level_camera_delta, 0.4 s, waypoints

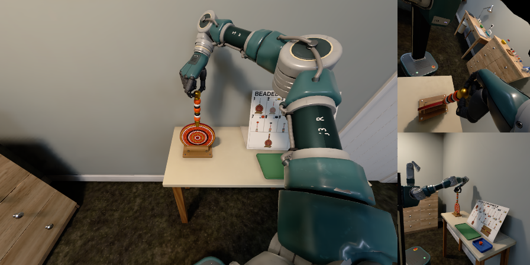R -9 241 471, 2 100 -1, -63 1 -77, 11, tips 17 28 106, 18 65 107, 7 44 69, -10 40 61, -21 40 55. Base. Head -25 42. Camera 555, 0 67 74, 100 0 0

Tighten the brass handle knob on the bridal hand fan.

R503501501502595499489t501508497i502491496m500500495r500501495l500501497 B500500500 E501500
